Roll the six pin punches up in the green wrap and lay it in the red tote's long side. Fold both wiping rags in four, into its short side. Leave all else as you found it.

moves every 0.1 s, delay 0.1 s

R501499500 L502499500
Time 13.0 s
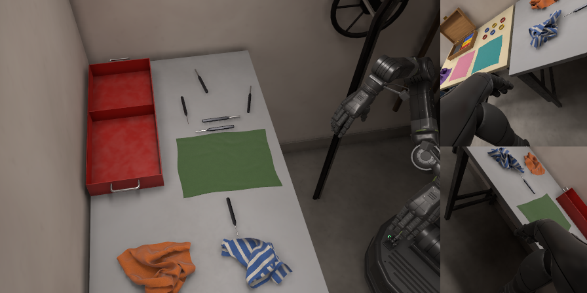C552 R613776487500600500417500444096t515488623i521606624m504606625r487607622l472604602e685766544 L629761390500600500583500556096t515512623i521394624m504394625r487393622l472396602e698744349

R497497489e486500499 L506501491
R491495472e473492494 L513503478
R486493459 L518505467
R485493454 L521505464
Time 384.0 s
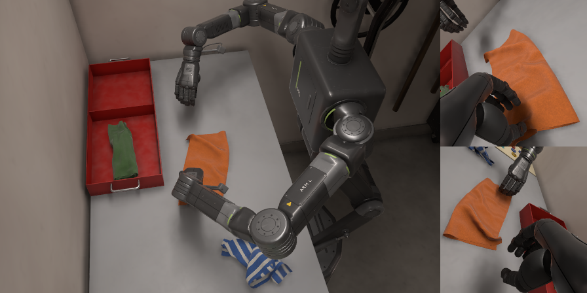C552 R476778522498600491480491403027t515525624i521568626m504567625r488568621l472570609e536739601 L481801437500600504495504400032t515477624i522431625m504430625r487430622l471429610e531730362

Ll501499500
hold
hold
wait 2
L501490500500499500500
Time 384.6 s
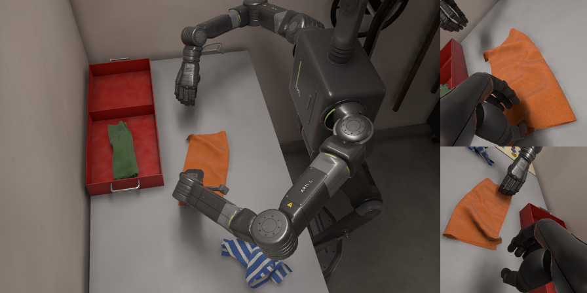C552 R476778522498600491480491403027t515525624i521568626m504567625r488568621l472570609e536739601 L481801437500600504496504400032t515477625i521430625m504429625r488429622l472427609e531730362

L501481501500497500500e501488496
L501475502500496500500e501484495
L502477505500495500500e501486496
L504481511500491500500e500486497
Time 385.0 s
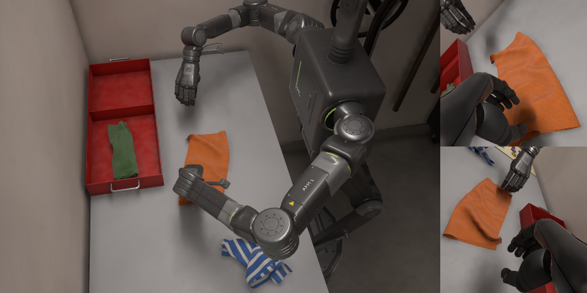C552 R476778522498600491480491403027t515525624i521568626m504567625r488568621l472570609e536739601 L482793438500600503501503400032t515477625i521430625m504429625r488429622l472427609e532725361

L506486518500487500500e498486499
L509491526500484500500e495487502
L511494531500482500500
L512495533500482500500
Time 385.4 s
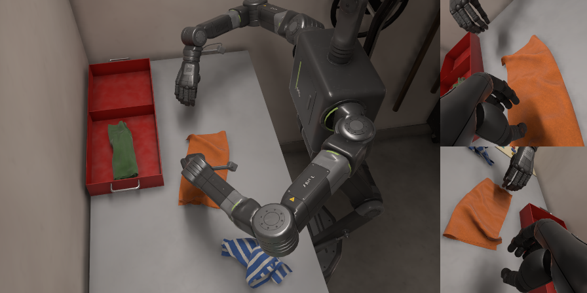C552 R476778522498600491480491403027t515525624i521568626m504567625r488568621l472570609e536740601 L484789448499600503522503402032t515477625i521430625m504429625r488429622l472427609e530719361

L512496533501482500500
L512496533501482500500
L512497533501481500500
L511496533500481500500
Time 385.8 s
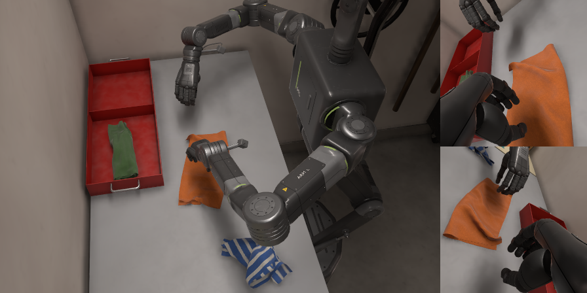C552 R476778522498600491480491403027t515525624i521568626m504567625r488568621l472570609e536739601 L489788461498600503545503411032t515477625i521430625m504429625r488429622l472427609e524717367

L511496532500481500500
L511496532500482500500
L511497532501482500500
L510498532501481501500
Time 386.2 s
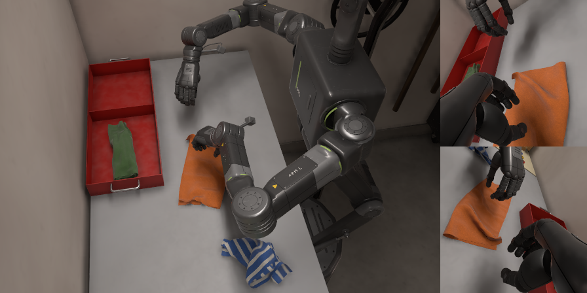C552 R476778522498600491480491403027t515525624i521568626m504567625r488568621l472570609e536739601 L494787475498600502566503425032t515477625i521430625m504429625r488429622l472427609e518726377

L510500531500481501500
L510503529500482500500
L509507526500482500500e487517540
L509509524500482500500e491520540
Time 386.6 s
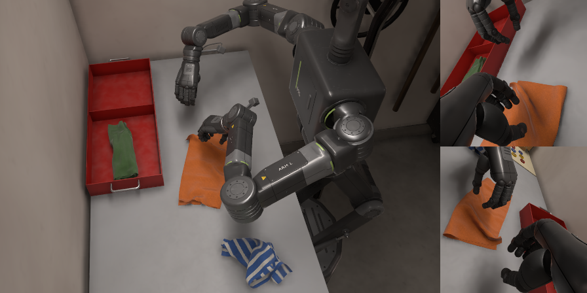C552 R476778522498600491480491403027t515525624i521568626m504567625r488568621l472570609e536739601 L497789487497600502583503445032t515477625i521430625m504429625r488429622l472427609e512735392

L509510524500482501500e493521542
L509511524500482500500e496522543
L508511524500482500500e498519544
L508512524500482500500e502520545
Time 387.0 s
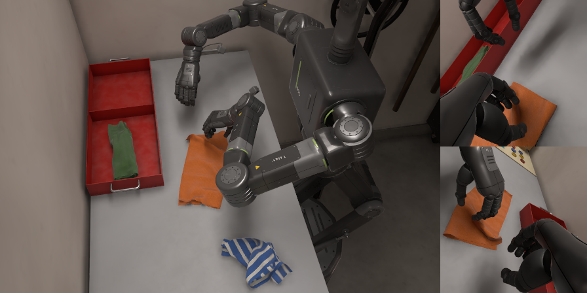C552 R476778522498600491480491403027t515525624i521568626m504567625r488568621l472570609e536739601 L501793497497600501595503468032t515477625i521430625m504429625r488429622l472427609e511744409

L508511523500483501500e507524542
R501499499 L507506515500489501500e507518528
hold
hold
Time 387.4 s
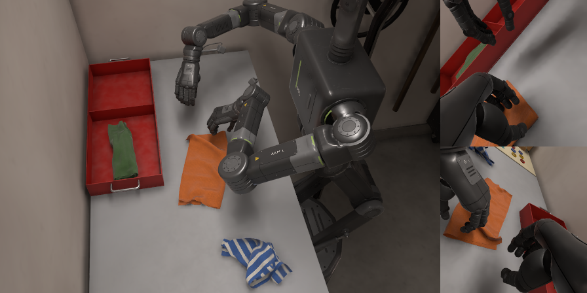C552 R476778522498600491480491403027t515525624i521568626m504567625r488568621l472570609e536739601 L503796503496600501599504484032t515477625i521430625m504429625r488429622l472427609e513750420

L500500498
hold
L500503498500500501500e503506500
L501509497500500503500e508515498
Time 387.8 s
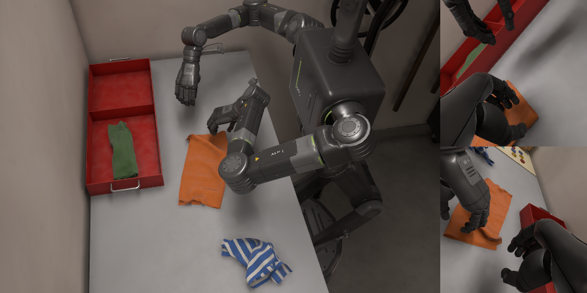C552 R476778522498600491480491403027t515525624i521568626m504567625r488568621l472570609e536739601 L503797503496600501598504483032t515477625i521430625m504429625r488429622l472427609e514751420

L502514496501500504500e512520496
L502514497501500503500e512518497
L501512497e510515498
L500510498500500501500e509513499
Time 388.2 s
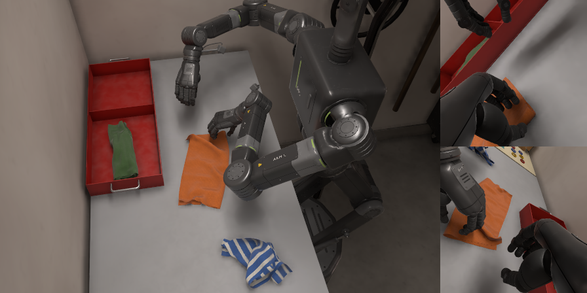C552 R476777522498600491480491403027t515525624i521568626m504567625r488568621l472570609e536739601 L503802502492600501598508484032t515477625i521430625m504429625r488429622l472427609e518758418

L500509499e507511500
L501509500
L501507499
hold
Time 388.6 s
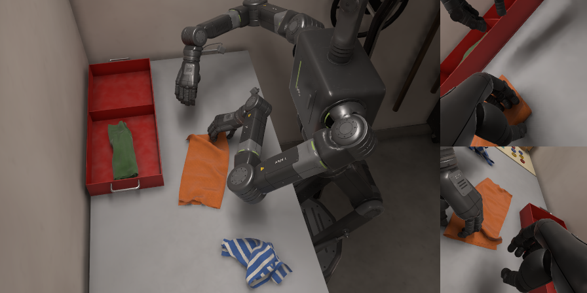C552 R476778522498600491480491403027t515525624i521568626m504567625r488568621l472570609e536739601 L503805502491600502598509483031t515476625i521430625m504429625r488429622l472427609e520761418

hold
Lt500501500
hold
Lt500497500i500502500m500502500r500503500l500502500
Lt500495500i500505500m500504500r500505500l500505500
Lm500504500
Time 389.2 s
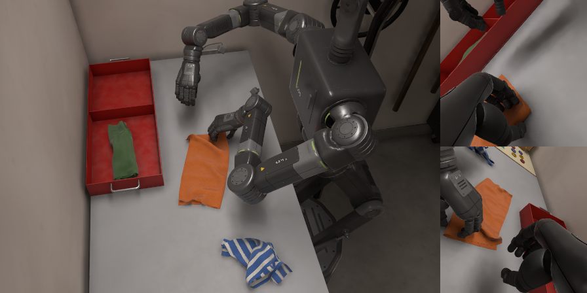C552 R476777522498600491480491403027t515525624i521568626m504567625r488568621l472570609e536739601 L503805502492600502598508483029t514475625i521432625m504431625r488431622l472429609e520761418

L499504499500500500500t501495500i500505500m500504500r500505500l500505500
L498504499500500499500t501494500i500505500m500504500r500505500l500505500
Li500505500m500504500r500505500l500505500
L498504498499499500500t501493499i500505500m500504500r500505500l500506500
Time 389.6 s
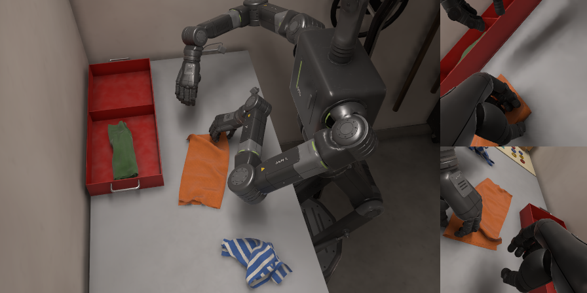C552 R476777522498600491480491403027t515525624i521568626m504567625r488568621l472570609e536739601 L503805502493600502598507483022t514474625i521438625m504436625r488438622l472436609e520761418

L497504498499499500500t501492499i500505500m500504500r500505500l500506500
Lt501491499i500505500m500504500r500505500l500506500
L498503498500500500500i500506500m500504501r500505500l500506500
Lt501493500i500506500m500504501r500505500l501506500
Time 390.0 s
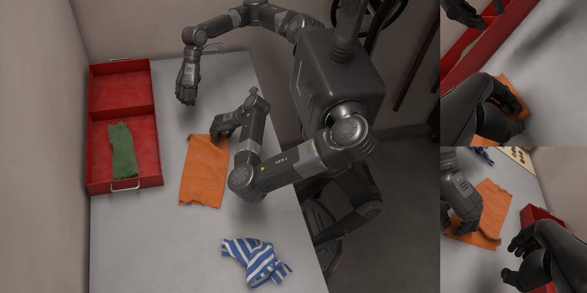C552 R476777522498600491480491403027t515525624i521568626m504567625r488568621l472570609e536739601 L503805502494600501598506483012t514469625i521444626m504441625r488444622l472443610e520761418

L498503498500500500500t501493500i500506500m500505500r500505500l501506500
Lt500493500i500507499m500506500r500505500l500506500
L499503498499500499500t500491499i500507498m500506499r500505500
Lt500490499m500506500r500505500
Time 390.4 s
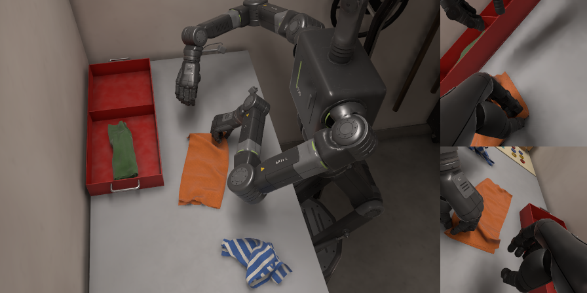C552 R476777522498600491480491403027t515525624i521568626m504567625r488568621l472570609e536739601 L503805502495600501598505483002t515466626i521450625m504447626r487450622l472450610e520761418

Lt500489499m500506500
Lt500489499m500505500
Lt501490498i499501500m500502499
Lt502476491i498510496m501506496
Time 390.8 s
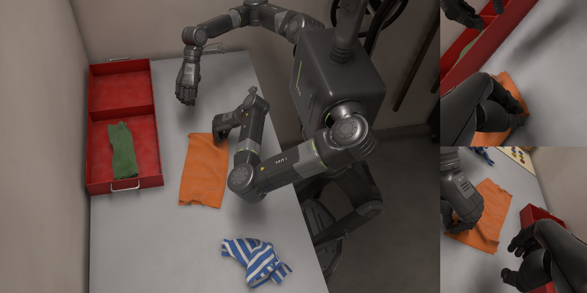C552 R476777522498600491480491403027t515525624i521568626m504567625r488568621l472570609e536739601 L503805502495600501598505483000t514464627i522449626m504451626r487453622l472451610e520761418

Lt505459482i497520491m501511494
Lt507449473i497525487m501514493
Lm501513493
L499502498
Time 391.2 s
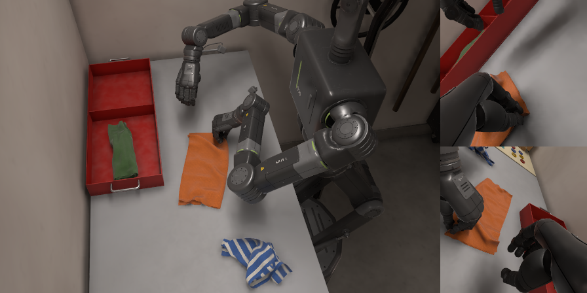C552 R476777522498600491480491403027t515525624i521568626m504567625r488568621l472570609e536739601 L503805502495600501598505483000t514463626i521450626m504452626r487453622l472451610e520761418

L498497497
L497491496
L497485496
L498482497
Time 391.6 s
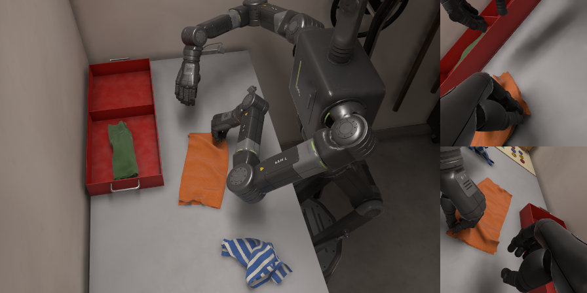C552 R476778522498600491480491403027t515525624i521568626m504567625r488568621l472570609e536739601 L502803501495600501598505483000t515462626i521449626m504452626r487453622l472451610e519760418

L499482497
L499483497
L498484497e494491500
L498484497
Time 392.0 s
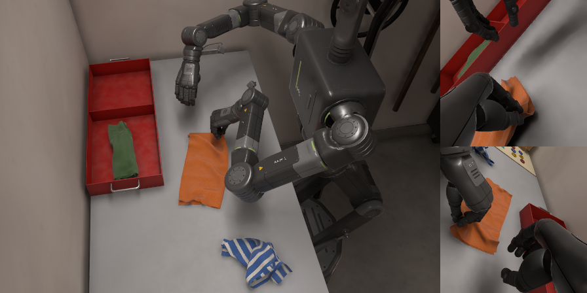C552 R476778522498600491480491403027t515525624i521568626m504567625r488568621l472570609e536739601 L501796501495600501598505483000t515462626i521449626m504452626r487453622l472451610e517757417

L499489498
hold
L501499499
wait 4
R498497499495505498500t500496500i500505500m500505500r500505500l500505500 L497490496500499501500
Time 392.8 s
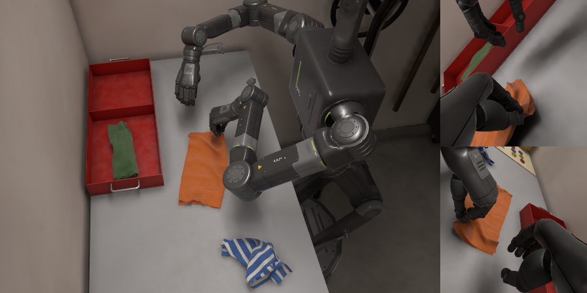C552 R476778522498600491480491403027t515525624i521568626m504567625r488568621l472570609e536739601 L501793500495600501598505483000t515462626i521449626m504452626r487453622l472451610e517756417

R496495499490510496500t500494500i500507500m500507500r500507500l500507500 L493481493501499502500
R495494499488512495500 L491475492501499502500
R495494498488512496500 L491476491500499502500
R495494498487512496500 L491476491500499502500
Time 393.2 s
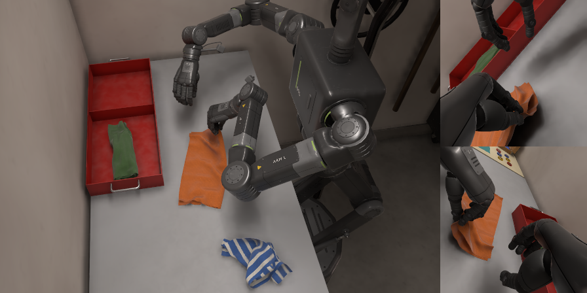C552 R474776522501598478467480408039t515520624i521574626m504574625r488575621l472577609e540739603 L497786498493600501599507485000t515462626i521449626m504452626r487453622l472451610e515752415

R496495498487512495500 L491476491500499503500e493486495
R495495498487512495500 L490476491e493485495
R495495497488512496500 L491476492500500502500e494486496
R496495496488512496500 L491477491500499502500e495488495
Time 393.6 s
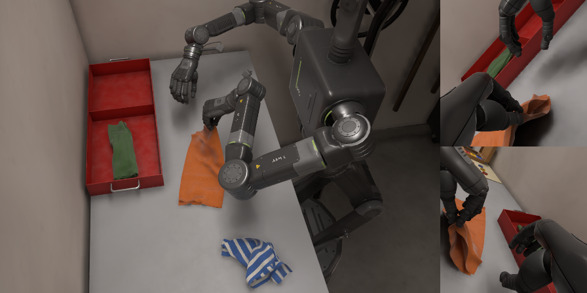C552 R472774521502592461451466420040t515520624i521575626m504574625r488575621l472577609e544738605 L493777495490599501598510486000t515462626i521449626m504452626r487453622l472451610e512747413

R497495495487512495500 L491476491501499503500
R498496494488512494500 L492477490
R498496494488511493500 L492476489500499502500
R498496493489509491500 L492475488500498503500e493480493
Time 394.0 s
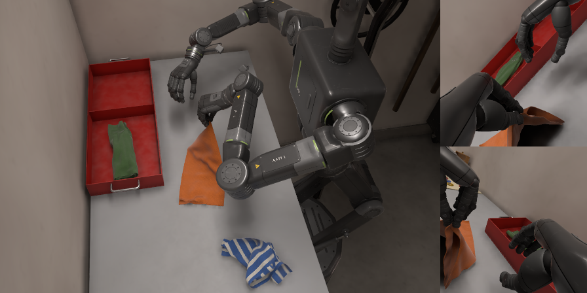C552 R470772518500584445436458436040t515520624i521575626m504574625r488575621l472577609e547738606 L489768492487599502598513487000t515462626i521449626m504452626r487453622l472451610e511743410

R498497493489507488500 L492475487500498504500e491471489
R498497492489505487500 L492475486500498504500e491466487
R498497491489505487500 L492475485500498503500e493465486
R499497491490505487500 L492476485500498503500e496468487
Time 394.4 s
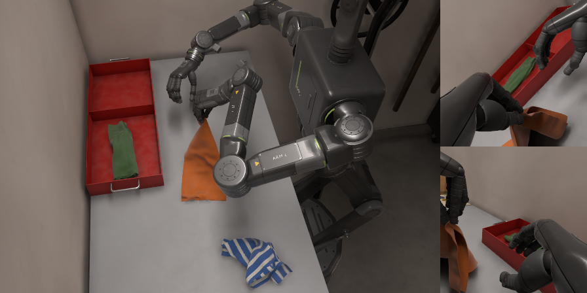C552 R470771515507573432424460449040t515520624i521575626m504574625r488575621l472577609e547742604 L486758487482598502598518489000t515462626i521449626m504452626r487453622l472451610e507730405

R500497491490506486500 L492475484500498503500e498467486
R500498490490506486500 L493476485501498503500e499466485
R500498490489505487500 L493475485501498504500e501467487
R500498490489505487500 L493475485500498504500e502473489
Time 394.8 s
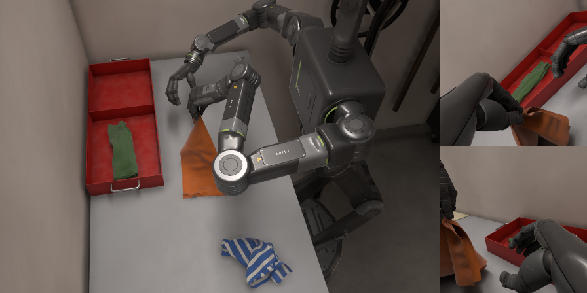C552 R469770511514560421413469461040t515520624i521575626m504574625r488575621l472577609e546745603 L482749481477597502597523492000t515462626i521449626m504452626r487453622l472451610e507717399

R500497490489506487500 L493474485500498503500
R501500489490506486500 L493477484500498503500
R501498489490505486500 L492475484500498504500
R501498489490505487500 L492475484500498504500
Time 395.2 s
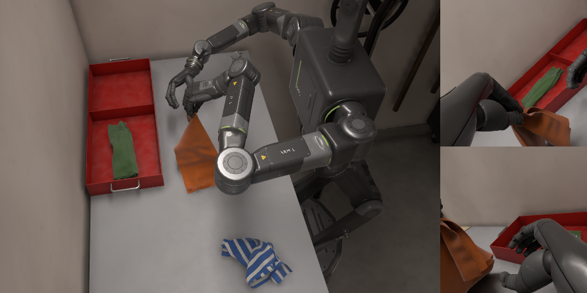C552 R469769507517544412406481472040t515520624i521575626m504574625r488575621l472577609e546747601 L478739475472596501596528495000t515462626i521449626m504452626r487453622l472451610e508711394

R501498490490505488500 L494477486500498503500
R501498493493504492500 L496485491
L499493496500499501500
hold
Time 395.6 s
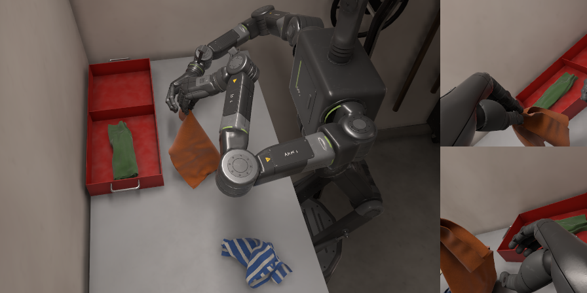C552 R469768504517531406402492480040t515520624i521575626m504574625r488575621l472577609e546749600 L475731470469595501595531497000t514462626i521449626m504452626r487453622l472451610e509708391

hold
hold
hold
hold
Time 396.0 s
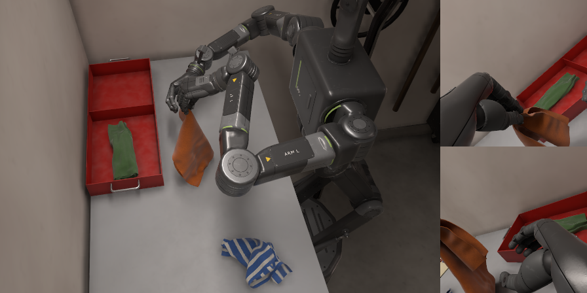C552 R469768504517531406402492480040t515520624i521575626m504574625r488575621l472577609e546749600 L475731471469595500595531497000t514462626i521449626m504452626r487453622l472451610e509708391

hold
hold
R501499498
hold
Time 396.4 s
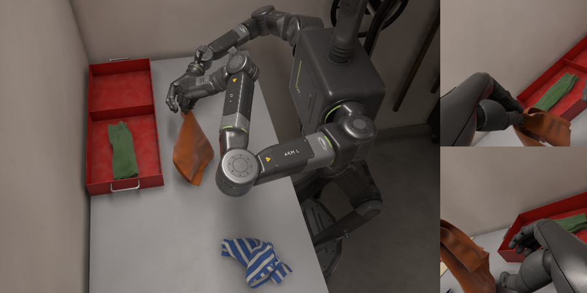C552 R469768504517531406402492480040t515520624i521575626m504574625r488575621l472577609e546749600 L476731471469595500595531497000t514462626i521449626m504452626r487453622l472451610e509708391

hold
hold
hold
hold
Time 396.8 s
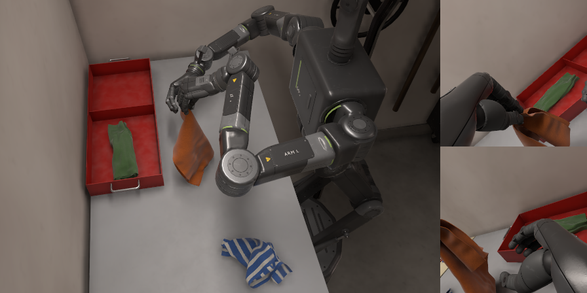C552 R469768504517531406402492480040t515520624i521575626m504574625r488575621l472577609e546749600 L475731471469595500595531497000t514462626i521449626m504452626r487453622l472451610e509708391

hold
hold
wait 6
R499492490501493500500t500504500i500496500m500496500r500496500l500496500
R498486481501485500500t501511498i500494499m501497499
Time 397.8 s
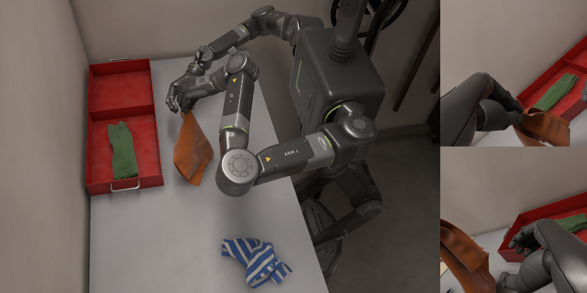C552 R469767502520531407403492477039t515520624i521574626m504574625r488574621l472576609e545750600 L476731471469595500595531497000t514462626i521449626m504452626r487453622l472451610e509708391

R496482476500482500500t500503500i500497500m500498500r500498500l500497500
R497484476500482500500t500508499i500495499m500498500r500499500l500499500
R499487476500483500500t501517496i500490498m500495499e470505479
R502490477500485500500t500497500i500501500m500499500
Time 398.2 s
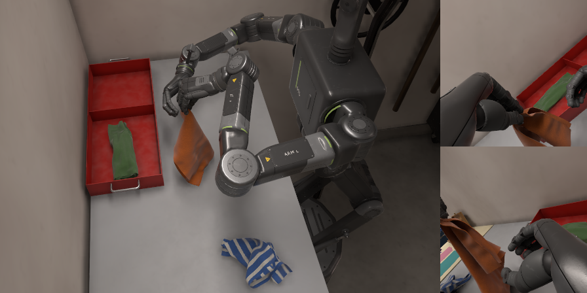C552 R468761493543531415412492453021t515531623i521566625m504570625r488571621l472573609e532753592 L475731471469595500595531497000t514462626i521449626m504452626r487453622l472451610e509708391

R506496479500490500500i500504501
R509500481500493501500m500502501
R510503483500495501500 L502499499
R509504483500496500500
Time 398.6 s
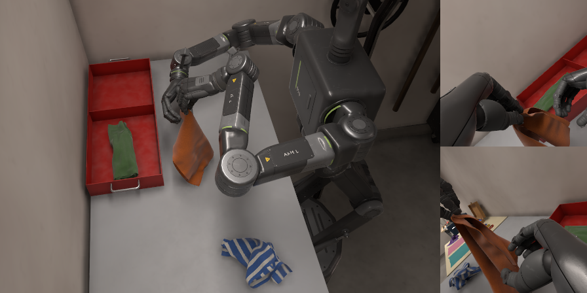C552 R471761486552531421418491443031t515524624i521570625m504570625r488571621l472573609e526755586 L475731471469595500595531497000t514462626i521449626m504452626r487453622l472451610e509708392

R510506483500496500500
R510505484500496500500
R507503489
hold
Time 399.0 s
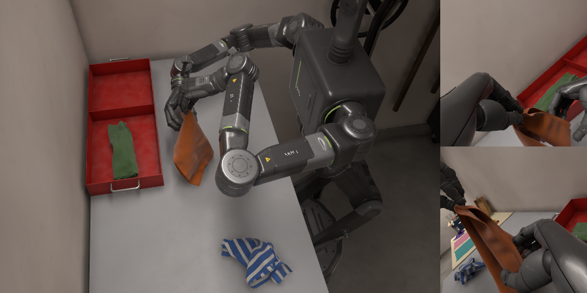C552 R474763480556531423421492439032t515523624i521570626m504570625r488571621l472573609e525757583 L475731470469595500595531497000t514462626i521449626m504452626r487453622l472451610e509708391

hold
hold
hold
hold
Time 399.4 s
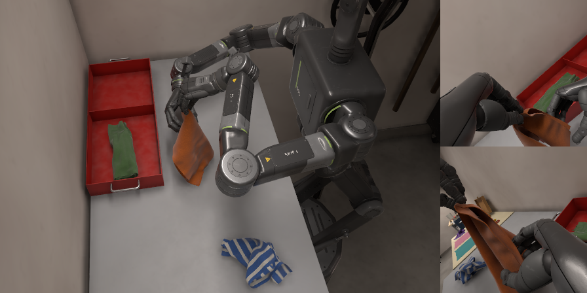C552 R474763480556531423421492439032t515523624i521570626m504570625r488571621l472573609e525757583 L475731471469595500595531497000t514462626i521449626m504452626r487453622l472451610e509708392

hold
hold
hold
Rt500501501i500497500m500498500r500498500l500497500
Rt500504501i500495500m500495500r500495500l500495500
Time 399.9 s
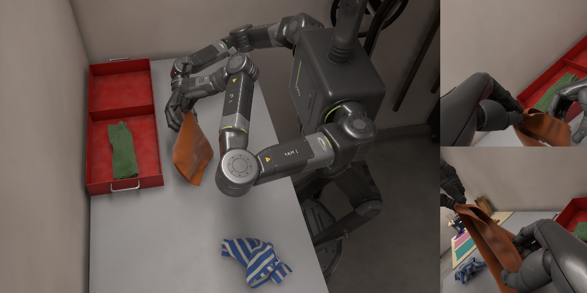C552 R474763480556531423421492439032t515523624i521570626m504570625r488571621l472573609e525757583 L475731471469595500595531497000t514462626i521449626m504452626r487453622l472451610e509708392

Ri500494500m500495500l500495500
Rt500506500i500494500m500495500r500495500l500495500
Rt500506500i500494500m500495500r500495500l500495500
Rt500505500i500494500m500495500r500495500l500495500
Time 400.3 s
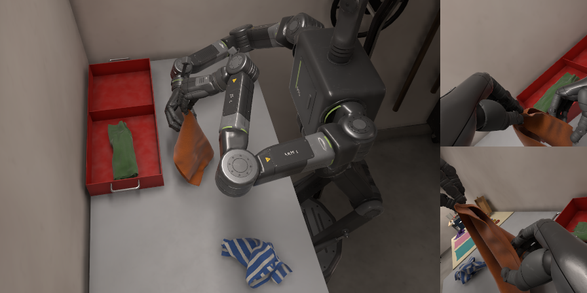C552 R474763480556531423421492439020t515528625i521563626m504564625r488565621l472567609e525757583 L475731471469595500595531497000t514462626i521449626m504452626r487453622l472451610e509708392

Rt500505500i500494500m500495500r500495500l500495500
Rt500506500i500494500m500495500r500495500l500495500
Rt500506500i500494500m500495500r500495500l500495500
Rt500506500i500494500m500495500r500495500l501495500
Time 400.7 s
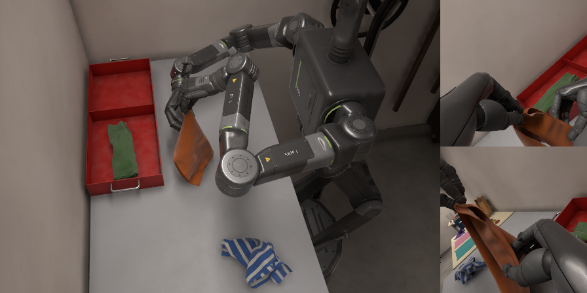C552 R474763480556531423421492439007t515535625i521556626m504558625r488559622l472561609e525757583 L475731471469595500595531497000t514462626i521449626m504452626r487453622l472451610e509708392

Rt500506500i500493499m500495500r500495500l501495500
Rt500506500i500493498m500495500r500495500l500495500
Rt500508499m500494500r500495500l500495500
Rt500504499i500496499m500494500r500495500l500495500
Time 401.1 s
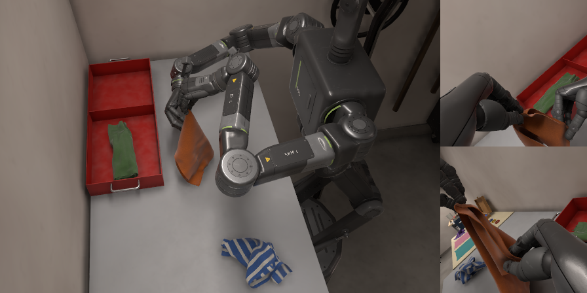C552 R474763480556531423421492439000t515538626i521552626m504553626r488553622l472554609e525757583 L475731471469595500595531497000t514462626i521449626m504452626r487453622l472451610e509708392

Rt501511496i499494498m500497498r500495500l500495500
Rt502527489i498485494m501493495
Rt505541479i497478489m501490493
Rt506546474i497474487m501487493
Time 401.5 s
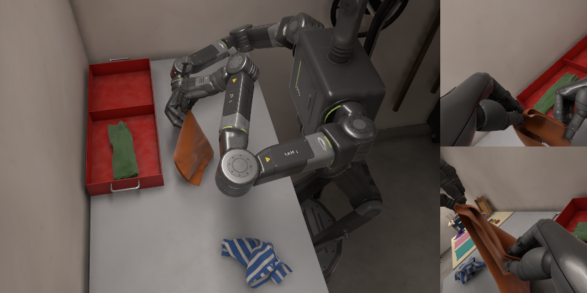C552 R474763480556531423421492439000t515539626i520552626m504551626r488548622l472549609e525757583 L475731471469595500595531497000t514462626i521449626m504452626r487453622l472451610e509708392

hold
hold
Rm496487493
R502498499
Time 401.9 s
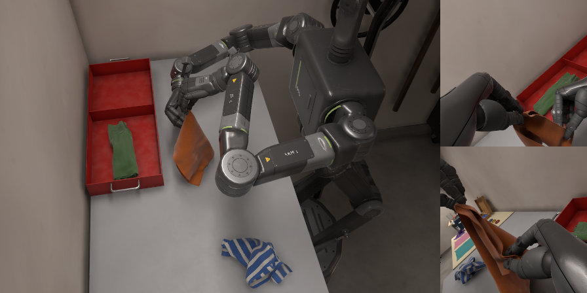C552 R474763480556531423421492439000t517540625i523553626m509552626r488547622l472549609e525757583 L475731471469595500595531497000t514462626i521449626m504452626r487453622l472451610e509708392

hold
Rm496487493
hold
hold
